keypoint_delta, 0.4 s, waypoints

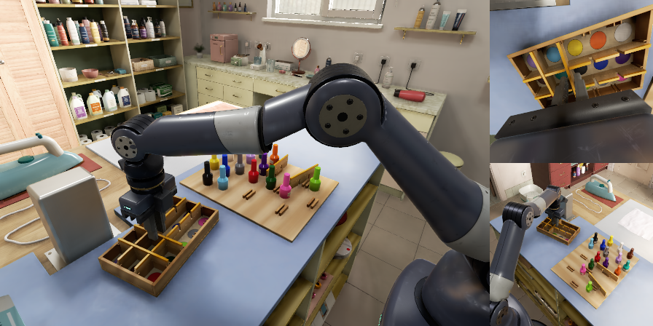R -184 432 433, 0 100 0, 42 0 91, 15. Base. Camera 492, 1 51 86, 100 -2 0

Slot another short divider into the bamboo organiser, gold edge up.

R545434528502499497496499500 B500500500
